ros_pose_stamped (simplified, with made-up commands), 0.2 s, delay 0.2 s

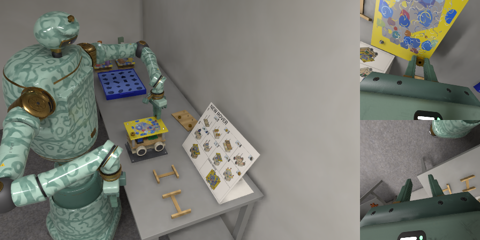R 373 -368 223, 1 0 -100, -26 97 0, 42. L 419 207 178, 0 0 -100, -70 71 0, 20. Base. Camera 619 -930 1008, -5 80 -59, 99 11 6
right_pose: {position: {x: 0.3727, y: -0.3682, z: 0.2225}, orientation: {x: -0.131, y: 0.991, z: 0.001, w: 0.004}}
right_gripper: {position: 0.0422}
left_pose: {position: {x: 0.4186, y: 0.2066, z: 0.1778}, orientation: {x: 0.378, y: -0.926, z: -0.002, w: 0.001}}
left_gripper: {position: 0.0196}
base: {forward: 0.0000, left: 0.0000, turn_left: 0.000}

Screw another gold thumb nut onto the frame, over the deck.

right_pose: {position: {x: 0.3728, y: -0.3683, z: 0.2224}, orientation: {x: -0.131, y: 0.991, z: 0.001, w: 0.004}}
left_pose: {position: {x: 0.4182, y: 0.2061, z: 0.1774}, orientation: {x: 0.266, y: -0.964, z: 0.002, w: 0.000}}
left_gripper: {position: 0.0095}
base: {forward: 0.0000, left: 0.0001, turn_left: 0.000}
